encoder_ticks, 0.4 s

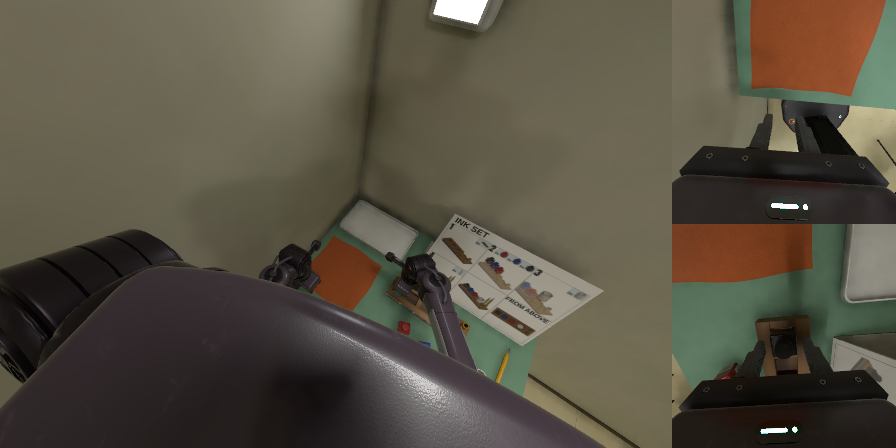R joints 6 2 -23 69 -16 -72 -40, 428 -90 57, 0 1 -100, 98 -20 0, 54. L joints -35 1 -2 115 -3 -81 -6, 270 214 141, 0 0 -100, -20 -98 1, 32. Torso joints 945. Base. Camera 116 29 881, 47 22 -85, 42 -91 0
2113,2076,1791,2835,1863,1225,1588,54,1654,2064,2029,3362,2014,1129,1978,32,945,0,0,2048

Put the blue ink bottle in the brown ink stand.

2014,2081,1881,3010,1770,1126,1549,57,1653,2065,2028,3363,2014,1129,1978,32,945,0,0,2048
